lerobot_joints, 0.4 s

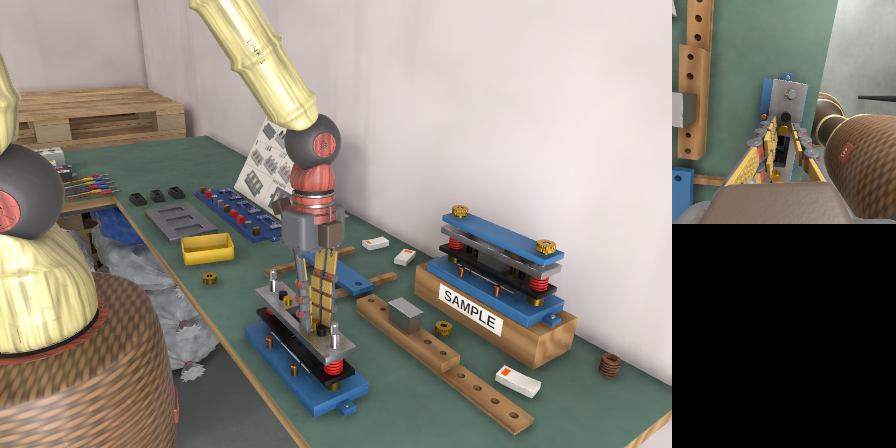R joints -1 -7 45 110 -10 34 71, 427 -20 121, -2 -10 -99, -88 -48 6, 24. Torso joints 301. Base. Camera 248 -696 570, 28 88 -38, 96 -29 2
{"j1.pos": -0.9, "j2.pos": -7.2, "j3.pos": 45.0, "j4.pos": 109.8, "j5.pos": -10.2, "j6.pos": 33.7, "j7.pos": 71.0, "grip.pos": 18, "t1.pos": 301.2, "forward.pos": 0.0, "left.pos": 0.0, "turn_left.pos": 0.0}

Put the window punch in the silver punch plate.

{"j1.pos": -1.4, "j2.pos": -7.5, "j3.pos": 42.9, "j4.pos": 108.7, "j5.pos": -9.4, "j6.pos": 37.3, "j7.pos": 70.9, "grip.pos": 38, "t1.pos": 301.2, "forward.pos": 0.1, "left.pos": 0.0, "turn_left.pos": 0.0}
